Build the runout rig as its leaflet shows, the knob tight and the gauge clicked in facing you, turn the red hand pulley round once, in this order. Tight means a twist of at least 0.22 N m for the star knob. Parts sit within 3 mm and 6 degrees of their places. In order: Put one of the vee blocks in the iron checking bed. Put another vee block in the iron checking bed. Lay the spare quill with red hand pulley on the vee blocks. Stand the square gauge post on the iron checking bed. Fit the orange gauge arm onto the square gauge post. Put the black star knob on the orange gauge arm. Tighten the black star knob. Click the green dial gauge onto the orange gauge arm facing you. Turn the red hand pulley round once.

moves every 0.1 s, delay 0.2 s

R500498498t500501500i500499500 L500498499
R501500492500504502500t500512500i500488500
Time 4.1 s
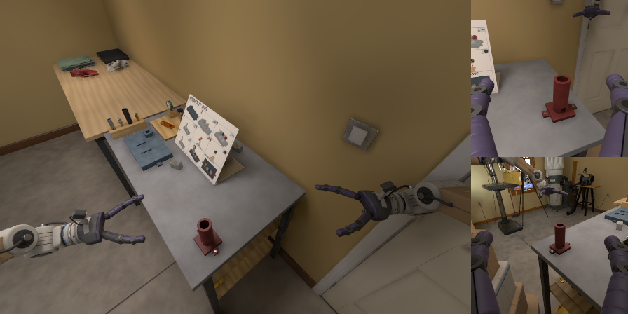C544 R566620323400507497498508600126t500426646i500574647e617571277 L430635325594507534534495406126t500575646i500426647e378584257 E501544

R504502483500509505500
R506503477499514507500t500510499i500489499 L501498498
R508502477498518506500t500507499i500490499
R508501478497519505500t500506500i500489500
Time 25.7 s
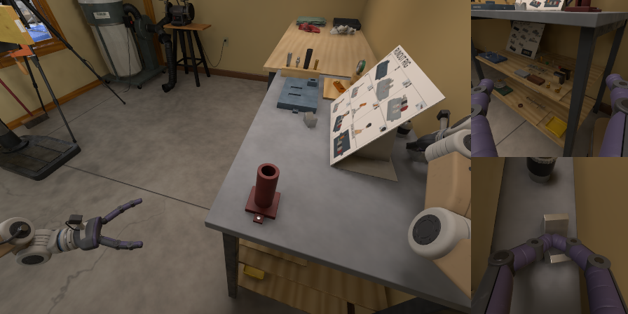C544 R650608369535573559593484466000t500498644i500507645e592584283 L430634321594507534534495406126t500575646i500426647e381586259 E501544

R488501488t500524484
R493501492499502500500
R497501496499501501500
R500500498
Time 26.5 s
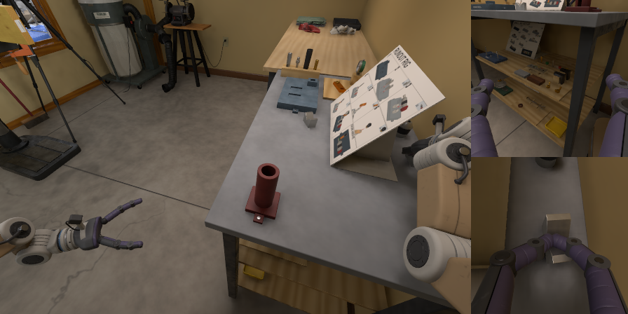C544 R644608364537573557591483462000t500498644i500508646e590590278 L430635321594507534534495406126t500575646i500426647e381586259 E501544

R503486496501498503500t500512491i500475484
R504488494502496506500t500488500i500502497
R504491493503495507500t500472502i500523501
R505494492503495507500i500526502
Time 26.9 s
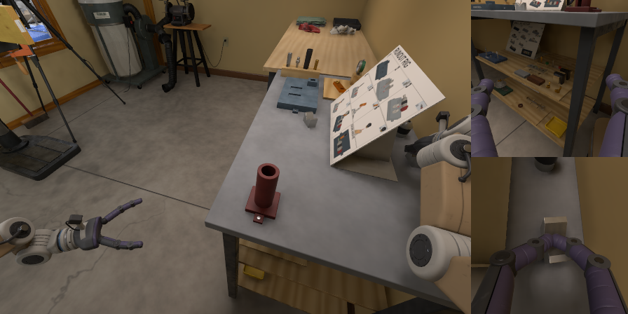C544 R644605363536574557591485463000t500498644i500508646e591589278 L430634321594507534534495406126t500575646i500426647e381586259 E501544

R505496492502496507500t500480501
R505497492502496507500
R503497495502497505500i500504500
hold
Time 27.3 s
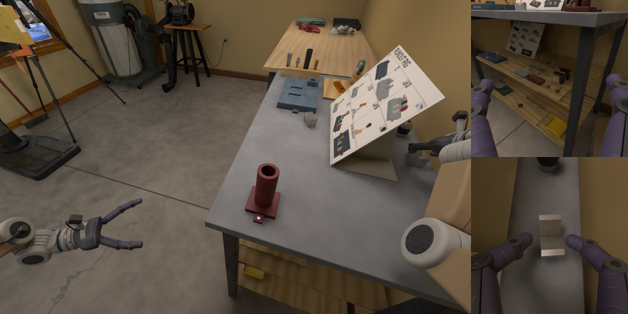C544 R646603360524574562595496469042t500471646i500529647e590588281 L430635321594507534534495406126t500575646i500426647e381586259 E501544

hold
R500499499
hold
hold
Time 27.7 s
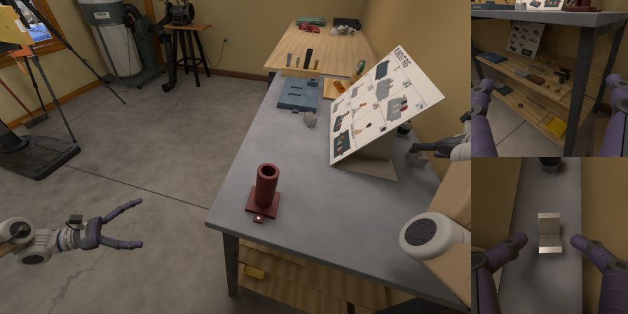C544 R646603359519574564596500471049t500467646i500532647e589587282 L430635321594507534534495406126t500575646i500426647e381586259 E501544

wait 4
R501504501i500499500
R502510503t500504500i500493499
R502513504t500502500i500498500
R502513504t500506499i500492498
R502513504t500500501i500502500
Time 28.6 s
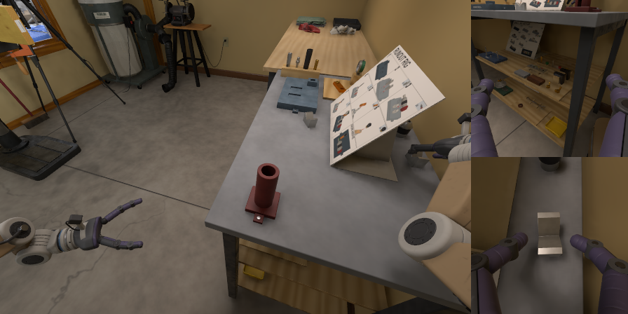C544 R647605360519574564596500471047t500467646i500531646e589586282 L430635321594507534534495406126t500575646i500426647e381586259 E501544

R502512504t500499501
R501508502i500504501
R500502500500501499500t500499500
hold
